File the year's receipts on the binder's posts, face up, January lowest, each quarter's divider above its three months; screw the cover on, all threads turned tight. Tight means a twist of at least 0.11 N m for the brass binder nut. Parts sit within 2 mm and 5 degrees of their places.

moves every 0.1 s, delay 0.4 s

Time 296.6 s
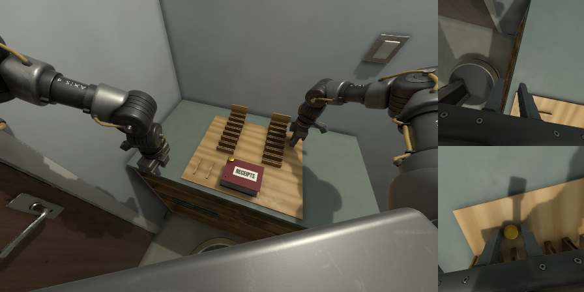C550 R597650375500600500467500406035e618549326 L444629323487599505533500594026e405523309

R499500501500500500465
hold
hold
hold
R500499499
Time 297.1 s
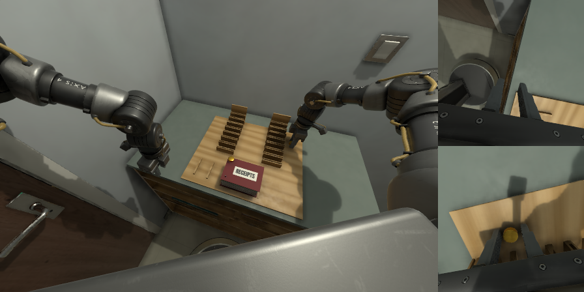C550 R597651375500600500467500406035e618549327 L444629323487599505533500594026e405523309

hold
hold
R500500500
hold
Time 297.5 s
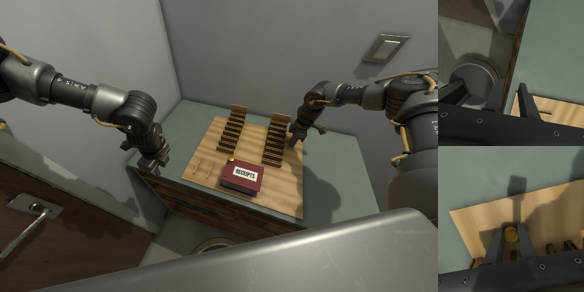C550 R597651375500600500467500406024e618549327 L444629323487599505533500594026e405523309

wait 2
R500496500
R500490500
R498478499
R495468496500497500500
R483457489500489500500
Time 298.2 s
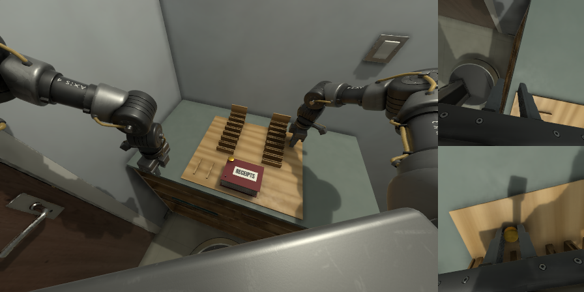C550 R597651375500600500467500406023e618549327 L444629323487599505533500594026e405523309

R470453482500481500500
R459463476499475500500
R453477472499471500500
R451491471499470500500e484486508
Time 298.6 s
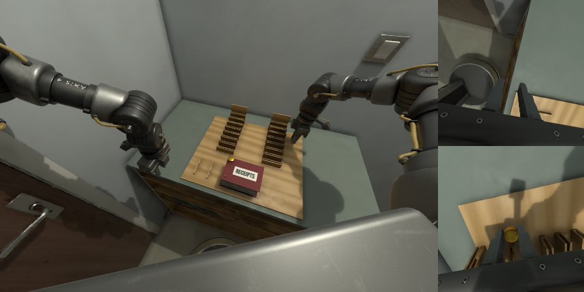C550 R596641374500600500470500405023e619545325 L444629323487599505533500594026e405523309

R451497471499469500500
R451500470499469500500
R450500470500469500500
R451500470500470500500
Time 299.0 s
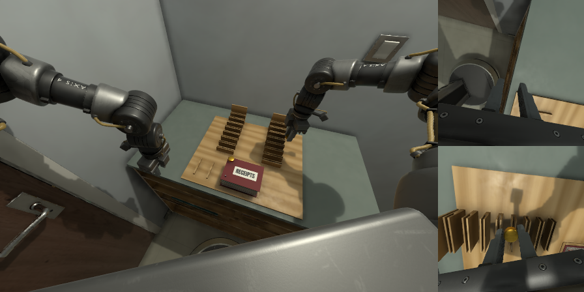C550 R579628364500600500505500400023e619535324 L444629323487599505533500594026e405523310

R451500471499470500500
R451500471499470501500
R451500471499470501500e458494515
R451500471500470500500
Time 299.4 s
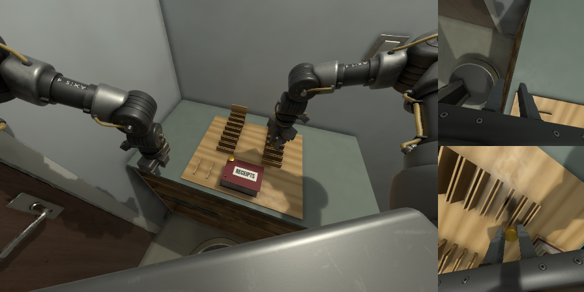C550 R559628352501600500547500412023e610532329 L444629323487599505533500594026e405523309

R451500471500469500500
R451500470499469500500
R452500471499470501500
R452499471500470501500
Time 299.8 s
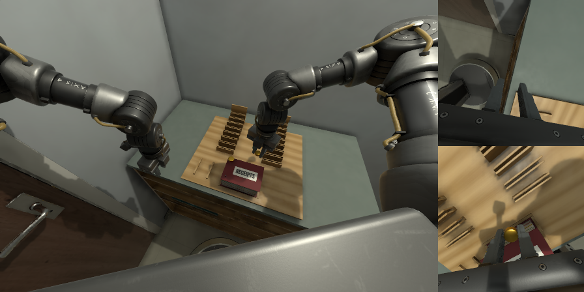C550 R540628340501600500579499439023e595530335 L444629323487599505533500594026e405523309

R455500473500472501500e448497501
R466500479500479500500
R479500487500488500500
R491499495500494500500
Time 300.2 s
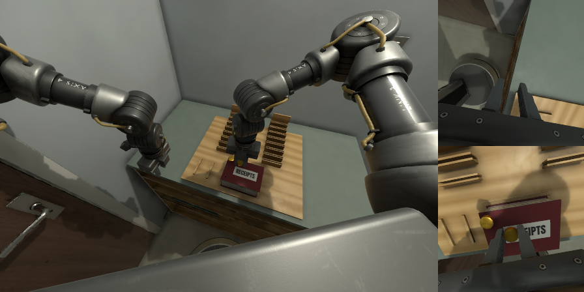C550 R520628329501600500597499477023e574529340 L444629323487599505533500594026e405523309

hold
hold
hold
hold
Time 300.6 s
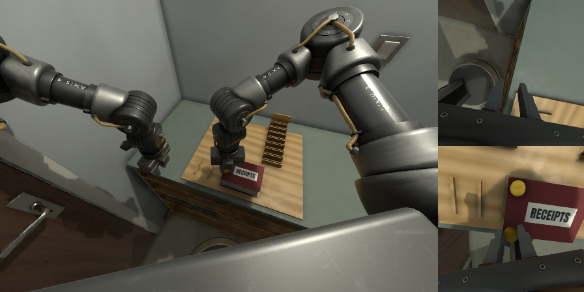C550 R508628321501600500600499503023e558528340 L444629323487599505533500594026e406523310

R500500498
R500501498
R501503496
R501505496
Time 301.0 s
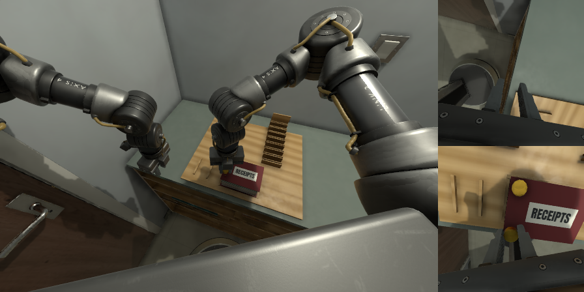C550 R507628321501600500600499505023e556528340 L444629323487599505533500594026e405523309

R500507496
R500508498
R500508499
R500508500
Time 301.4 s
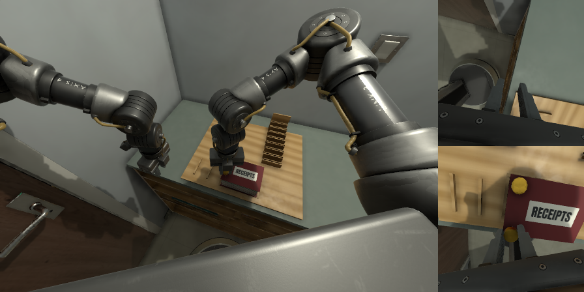C550 R508629320501600500600499504023e556529340 L444629323487599505533500594026e405523309

R500506500
R500504500
hold
hold
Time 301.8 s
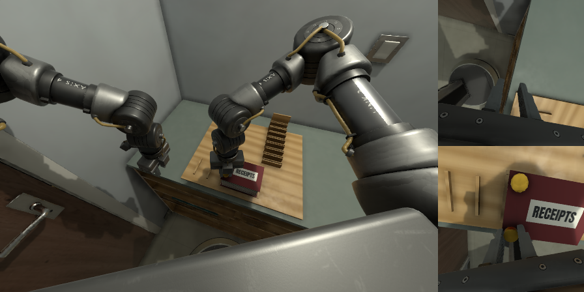C550 R508633319501600500600499504023e555532341 L444629323487599505533500594026e405523309

hold
R501502500500525500500
R501502500500549500500
R500502500500561500500e501505501
R500502499500563500500
